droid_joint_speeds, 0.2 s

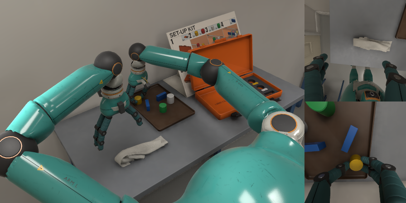R joints 122 44 -73 52 88 -91 -53, 701 -153 32, 12 0 -99, 3 100 1, 23, tips 0 -20 145, 12 21 146, -12 19 146. L joints 144 64 -77 108 -59 98 -12, 428 99 170, 0 0 -100, 0 -100 0, 126, tips 0 75 145, 12 -74 147, -12 -74 147. Torso joints 329. Base. Camera -138 377 744, 65 -47 -60, -62 -79 -5

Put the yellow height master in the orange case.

[0.22, 0.19, 0.02, 0.17, 0.14, -0.27, 0.05, 0.94, 0.000, -0.005, 0.000, 0.000, 0.000, 0.000, 0.000, 0.000, 0.000, -0.06, 0.00, -0.02, 0.04, -0.03, -0.06, 0.01, 0.00, 0.000, 0.000, 0.000, 0.000, 0.000, 0.000, 0.000, 0.000, 0.000, 0.026, 0.000, 0.000, 0.00]
